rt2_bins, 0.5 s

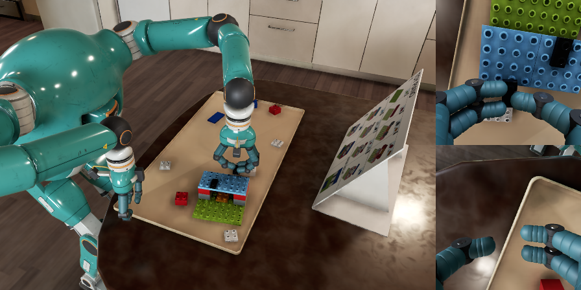R 375 -192 43, 1 -1 -100, -41 91 -1, 24, tips 0 -22 129, 12 20 131, -12 20 131. L 569 21 78, 0 1 -100, -95 -31 0, 3, tips 0 11 129, 12 -9 131, -12 -9 131. Base. Camera 832 -648 722, -34 71 -62, 90 43 0

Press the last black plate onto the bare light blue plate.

0 128 128 128 128 128 128 205 128 128 128 128 128 128 128 128 128 133 93 125 128 129 111 255 128 128 128 128 128 128 128 128 128 128 128 128
